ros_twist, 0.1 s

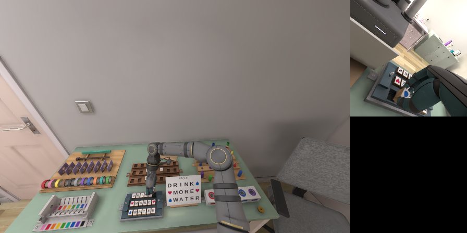R 352 239 77, 1 1 -100, -94 34 0, 17, tips 13 24 104, 18 53 105, 3 53 105. Base. Camera 29 151 724, 84 -8 -53, -9 -100 0

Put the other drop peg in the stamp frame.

twist: {linear: {x: -0.014, y: -0.006, z: -0.026}, angular: {x: -0.01, y: 0.02, z: 0.57}}
gripper: {position: 0.002}
thumb: {thumb_x: 0.000, thumb_y: 0.000, thumb_z: 0.000}
index: {index_x: 0.000, index_y: 0.000, index_z: 0.000}
middle: {middle_x: 0.000, middle_y: 0.000, middle_z: 0.000}
cmd_vel: {linear: {x: 0.000, y: 0.000}, angular: {z: 0.00}}
